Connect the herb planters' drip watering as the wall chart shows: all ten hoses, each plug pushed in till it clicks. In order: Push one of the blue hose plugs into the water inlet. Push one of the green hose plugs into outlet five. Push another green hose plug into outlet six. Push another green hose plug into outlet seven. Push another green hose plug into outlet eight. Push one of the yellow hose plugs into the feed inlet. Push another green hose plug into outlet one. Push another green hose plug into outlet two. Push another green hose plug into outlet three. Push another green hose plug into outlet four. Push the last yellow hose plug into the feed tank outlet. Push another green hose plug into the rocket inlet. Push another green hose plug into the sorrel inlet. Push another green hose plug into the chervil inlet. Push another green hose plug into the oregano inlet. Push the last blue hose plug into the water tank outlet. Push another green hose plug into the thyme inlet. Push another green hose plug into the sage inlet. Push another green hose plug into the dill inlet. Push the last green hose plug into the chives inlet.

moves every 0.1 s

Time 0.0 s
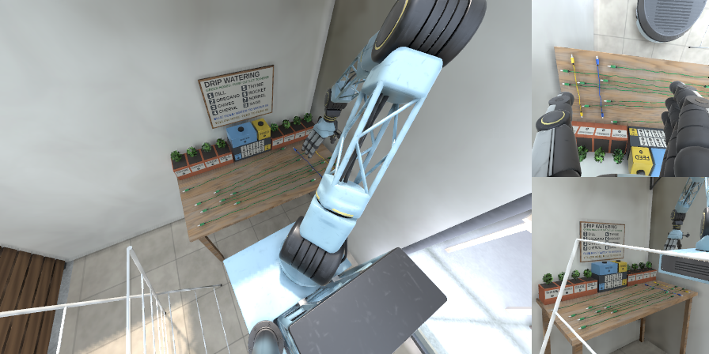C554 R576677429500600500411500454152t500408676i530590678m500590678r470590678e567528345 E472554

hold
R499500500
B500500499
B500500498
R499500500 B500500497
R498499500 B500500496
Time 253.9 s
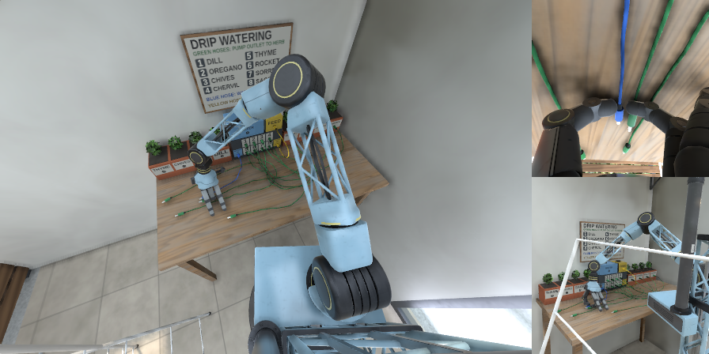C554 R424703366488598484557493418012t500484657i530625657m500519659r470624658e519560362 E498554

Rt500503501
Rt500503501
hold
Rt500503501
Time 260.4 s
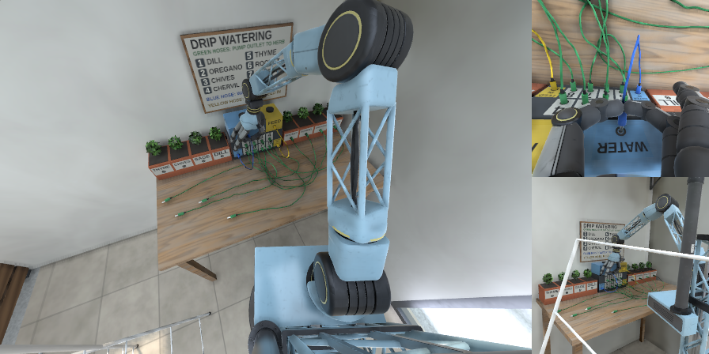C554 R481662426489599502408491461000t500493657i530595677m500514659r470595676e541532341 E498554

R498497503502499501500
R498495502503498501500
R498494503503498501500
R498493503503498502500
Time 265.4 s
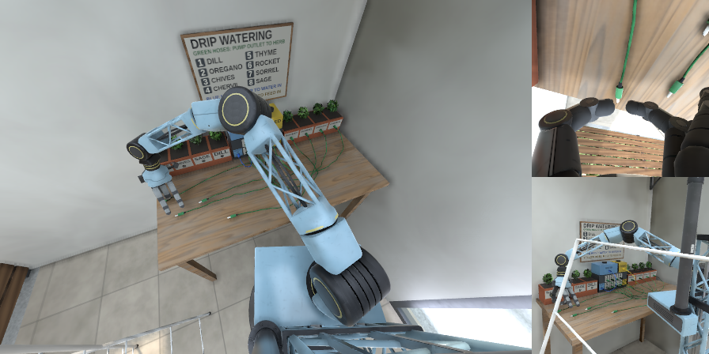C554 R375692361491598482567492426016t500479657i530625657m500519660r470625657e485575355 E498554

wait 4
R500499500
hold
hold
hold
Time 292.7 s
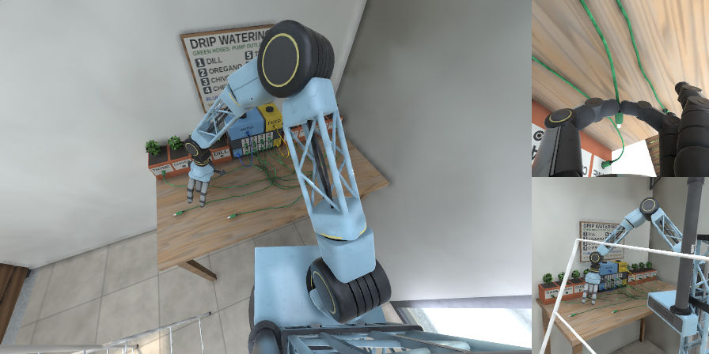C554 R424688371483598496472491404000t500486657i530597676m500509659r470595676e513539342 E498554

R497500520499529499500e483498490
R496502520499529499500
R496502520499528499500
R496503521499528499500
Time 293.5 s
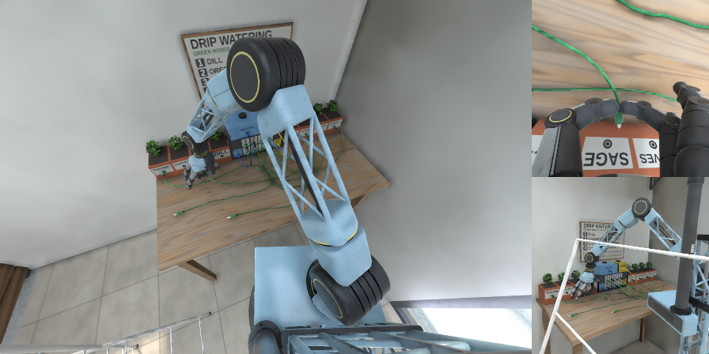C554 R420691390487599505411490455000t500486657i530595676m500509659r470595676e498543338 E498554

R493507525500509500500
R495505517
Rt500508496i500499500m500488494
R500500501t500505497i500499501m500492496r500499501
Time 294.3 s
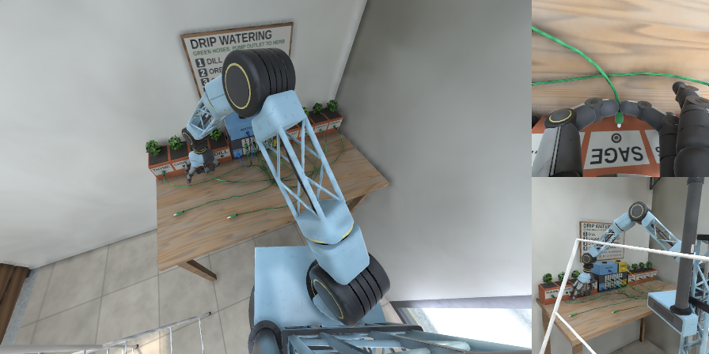C554 R418693398487599506408490462000t500485658i530594677m500509660r470593677e495547340 E498554

R500498502501501501500
R499497504501502501500
R499496504501502501500
R499497504502502500500
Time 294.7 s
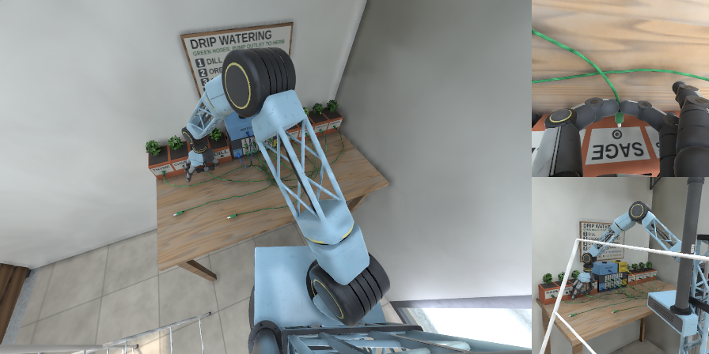C554 R417692399486599507407490464000t500486658i530594677m500509660r470594676e495546340 E498554

R500497505
R500497505502501500500
R500498505
R498499504
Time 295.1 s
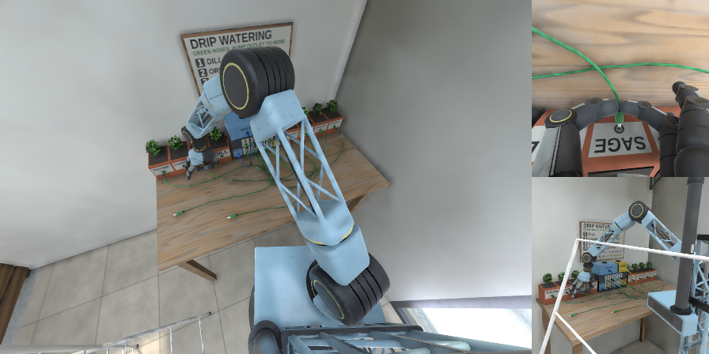C554 R417691401486599510407491465000t500486658i530594677m500509660r470594676e494546339 E498554

R497499505
R498499506500499500500
R498498505500497501500
R497497504501495501500
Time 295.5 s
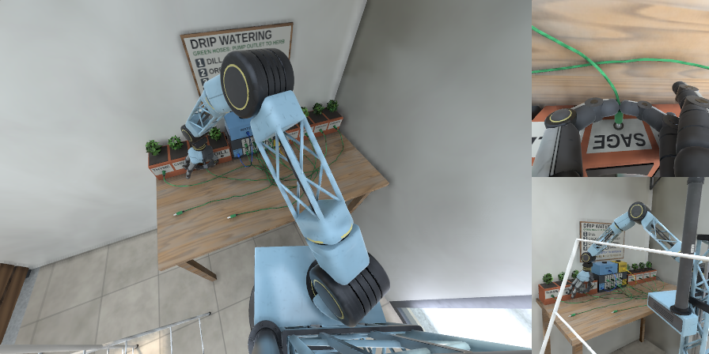C554 R416691403486599510407490463000t500485658i530594677m500509660r470594676e495547341 E498554

R497497505501494501500t500506497i500501499m500491496
R497497506502494501500t500507496m500490495
R497498507501496500500t500508495m500488493
R496498507501497500500t500509494m500487492
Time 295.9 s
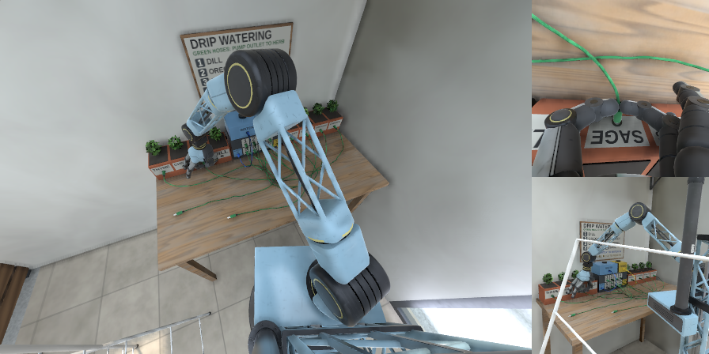C554 R416690404485598510410490457000t500485659i530595676m500509660r470594676e496548342 E498554

R496498508t500510494m500486491
R496498509m500485491
R495498511501499501500t500511494
R496499510
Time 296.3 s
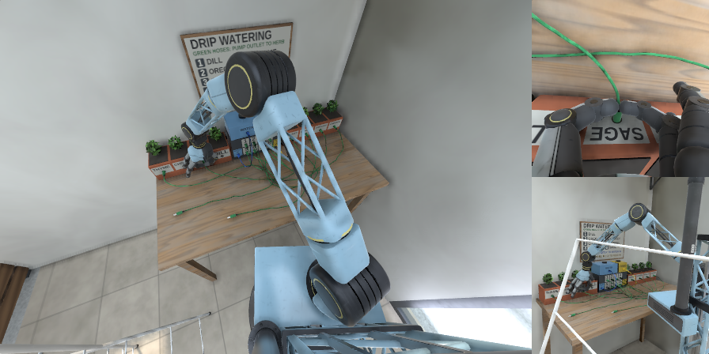C554 R415690406485598510411491456000t500485659i530595676m500508659r470594676e496549343 E498554

hold
R496498509
R496498509
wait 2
R498499505t500507495i500508496m500491494r500508496
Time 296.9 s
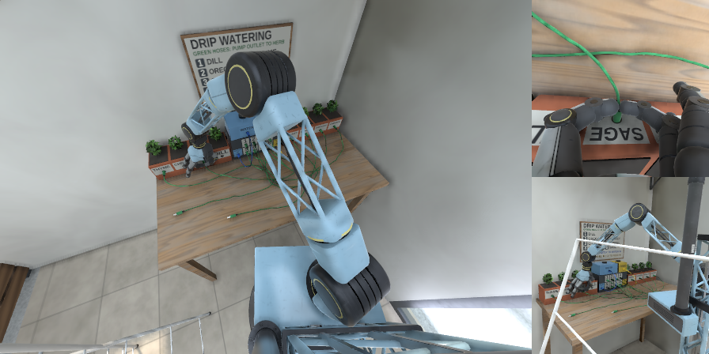C554 R415690406484598510411490456000t500485659i530595676m500508659r470594676e496549343 E498554

R499499501t500500498i500520489m500502499r500520489
R500499498500499500500t500495499i500522487m500509500r500524486
R502499495t500494500i500516489m500510501r500520487
R503498492t500494499i500513490m500509501r500513490
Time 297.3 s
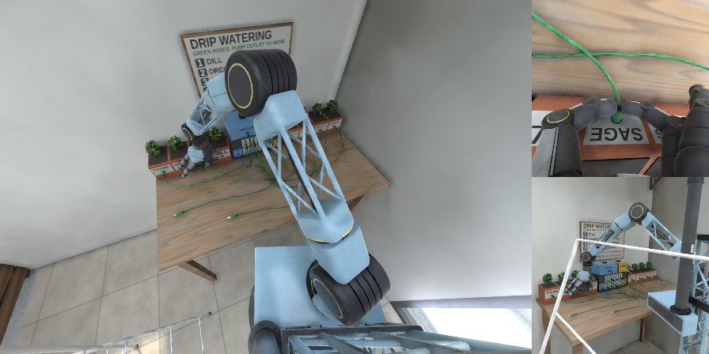C554 R415690405484598510411490455010t500482658i530616664m500515659r470618663e496547342 E498554

R505497488500499500500t500497500m500504501
R506491476500495500500
R508486464500489500500
R505484455500480500500
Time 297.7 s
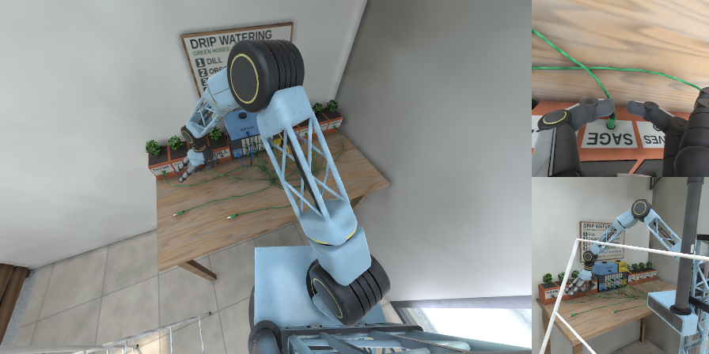C554 R418687395483598510415490449017t500479658i530625657m500519660r470624657e500542338 E498554

R501487454500473500500
R495491457501469499500
R492493460501469499500
R489495461500468500500
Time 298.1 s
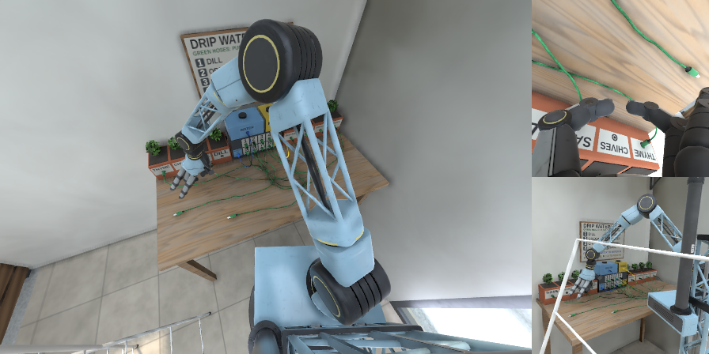C554 R416682377481598504442492419017t500479658i530625657m500519660r470624657e506536335 E498554

R489498463500468500500
R487500465500469500500e503506508
R484501465500469501500e500508509
R482502465499469501500
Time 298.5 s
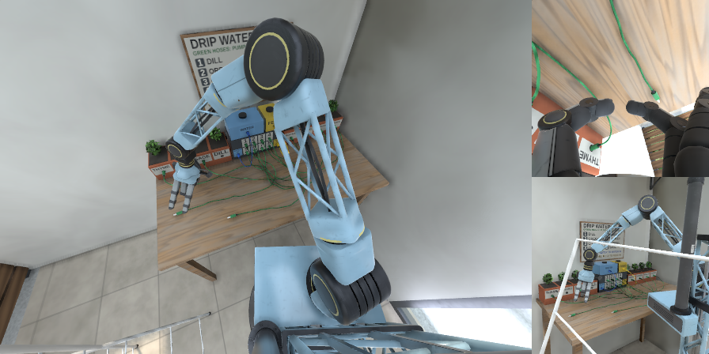C554 R411682362481598496483493402017t500479658i530625657m500519660r470624657e508538338 E498554

R481505465500469501500
R478510465500469500500
R475514465500470501500
R475519472500477501500
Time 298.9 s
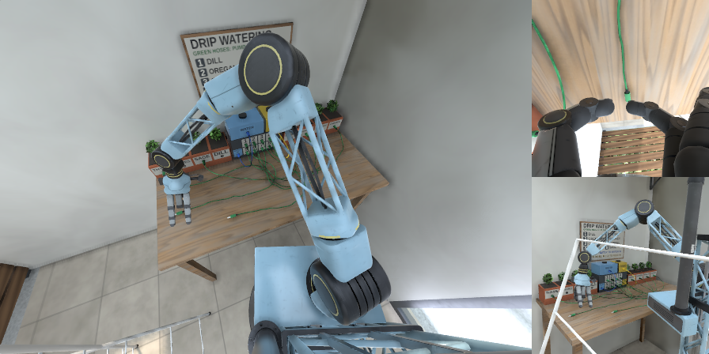C554 R402686348484598488527493404017t500479658i530625657m500519660r470624657e503545344 E498554

R479520479500485501500
R487514488500492500500
hold
hold
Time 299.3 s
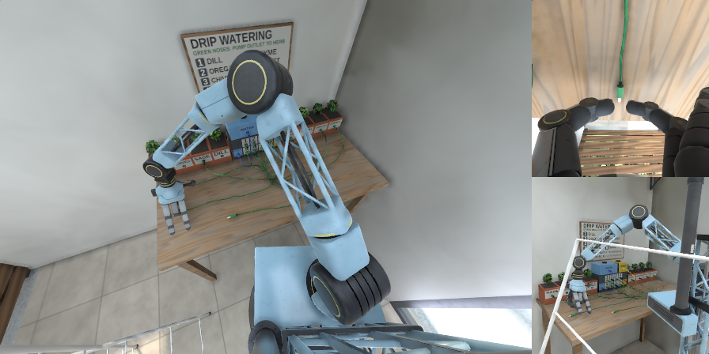C554 R396691342486598486542493409017t500479658i530625657m500519660r470624657e497552346 E498554

hold
R505509500
R509518500
R509526501
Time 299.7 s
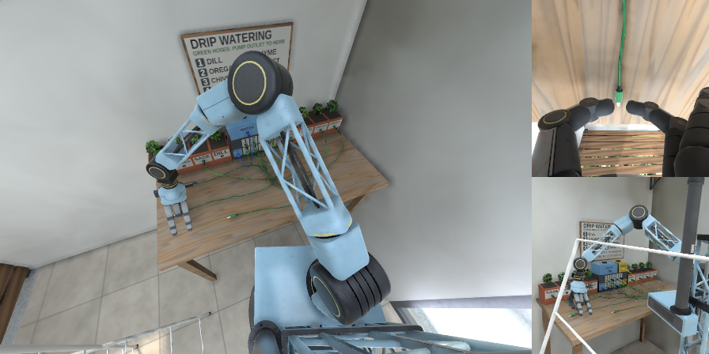C554 R397695342486598486541493409017t500479658i530625657m500519660r470624657e497553347 E498554

R505526501
R502521500
R501513500
R501506500
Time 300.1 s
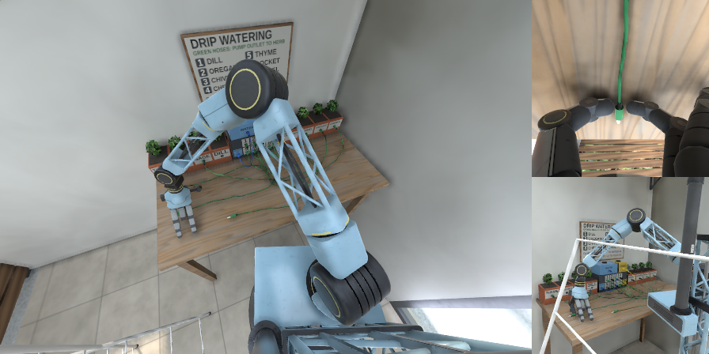C554 R399703343486598486541493409017t500479657i530625657m500519660r470624657e494557349 E498554

R501503499t500500501
R501503499t500500501
Rt500502501m500498500
Rt500504501m500495500
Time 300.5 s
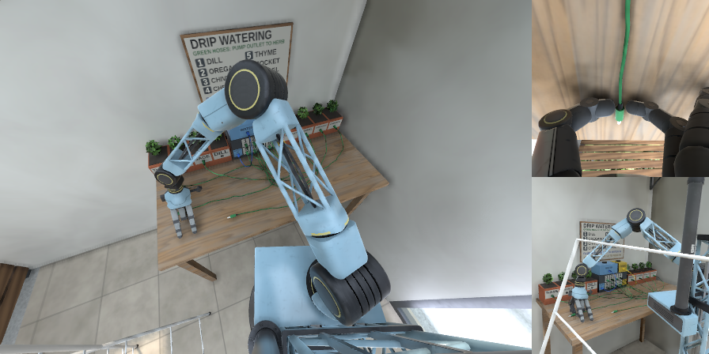C554 R399703343485598487541494409015t500480657i530625657m500518660r470624657e494557349 E498554

Rm500495500
Rt500503501m500495500
Rt500503501m500495500
Rm500495500
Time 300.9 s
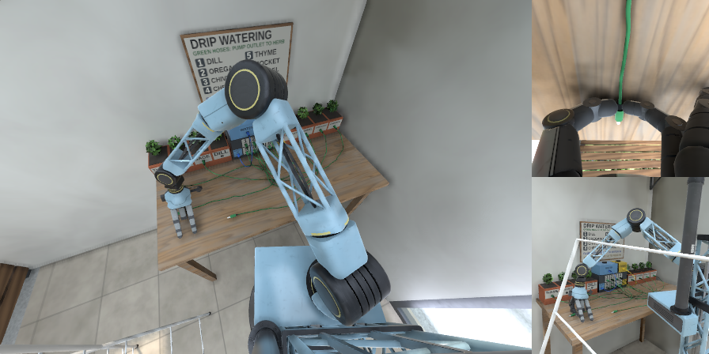C554 R399703343485598487541494409005t500484657i530625657m500512660r470624657e494557349 E498554

Rt500503501m500495500
Rt500501499i500499501m500496497r500499501
Rt500504497i500495504m500491494r500496504
Rt500507495i500491507m500487491r500491507
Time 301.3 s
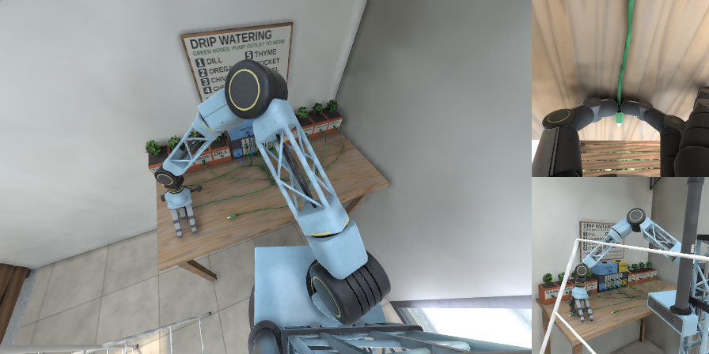C554 R399704343485598487541494409002t500484656i530621660m500509658r470622659e494557349 E498554

Rt500508496i500492507m500486492r500491507
Ri500492506r500492506
Ri500492506m500488494r500492506
Rt500508497r500492505
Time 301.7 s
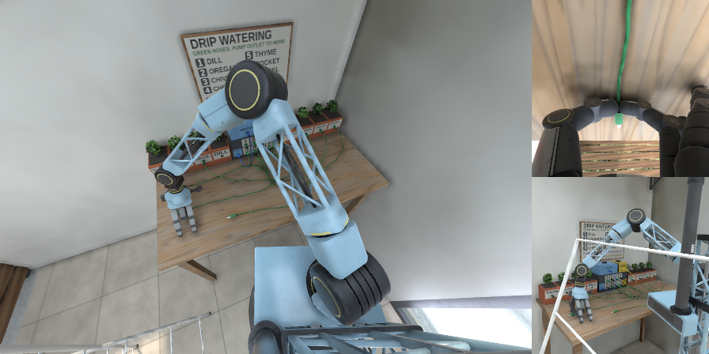C554 R399704343486598486541493409000t500485656i530616664m500508658r470611668e494557349 E498554

Ri500492506m500488494r500492505
R500500499r500492505
R501490500500502501500t500509496i500492506m500487493r500492505
R504477503499505500500
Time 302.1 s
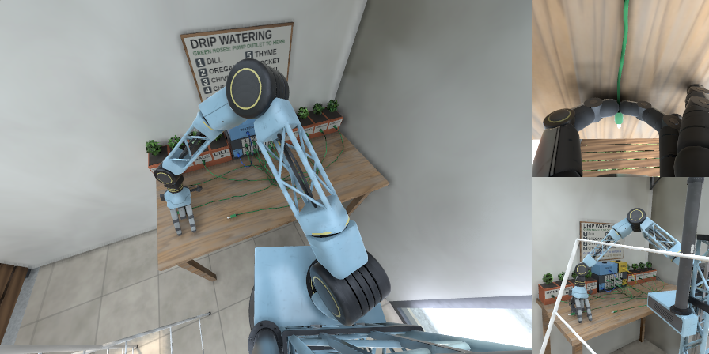C554 R399701342486598486540492408000t500485657i530611668m500508659r470602674e495556349 E498554

R512463511498513499500t500508496m500489494
R520458519497522498500t500505498m500493497
R526464526496527498500t500506498m500491496
R529475531495528498500t500507497m500489495
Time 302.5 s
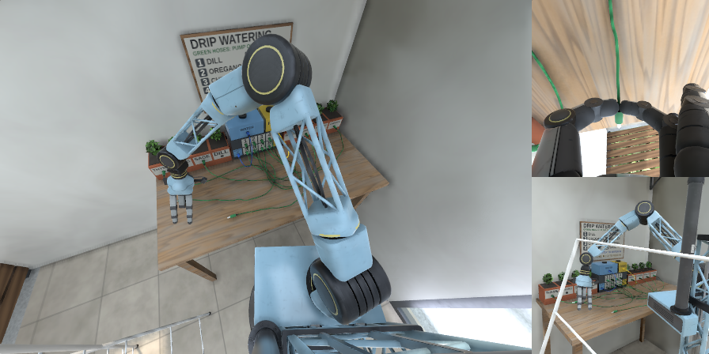C554 R407686351483598486509488401000t500485658i530608670m500509660r470600675e505545345 E498554

R530486533494528498500t500508496m500488493
R529492534494528498500t500509495m500486492e521489498
R528496533495528499500t500510495m500485491
R527500533495528500500
